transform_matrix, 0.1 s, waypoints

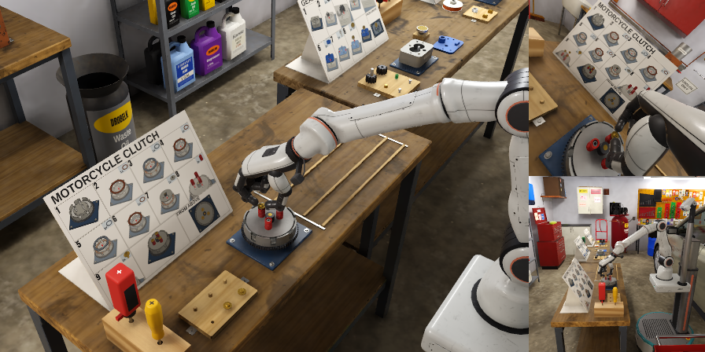R 652 165 91, 2 0 -100, 97 24 2, 6, tips 24 46 155, 26 83 157, 9 62 93, -15 60 83, -31 58 76. Base. Camera -9 1026 1108, 46 -61 -65, -80 -61 0
matrix: -0.245 0.969 0.017 0.652 0.970 0.245 0.000 0.165 -0.004 0.016 -1.000 0.091; gripper: 0.006; thumb: 0.024 0.046 0.155; index: 0.026 0.083 0.157; middle: 0.009 0.062 0.093; ring: -0.015 0.060 0.083; little: -0.031 0.058 0.076
base: 0.000 0.000 0.000

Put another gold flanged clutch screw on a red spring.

matrix: -0.245 0.969 0.022 0.652 0.970 0.245 -0.004 0.165 -0.009 0.020 -1.000 0.091; gripper: 0.016; thumb: 0.024 0.039 0.155; index: 0.025 0.092 0.157; middle: 0.009 0.061 0.101; ring: -0.015 0.061 0.088; little: -0.030 0.056 0.082
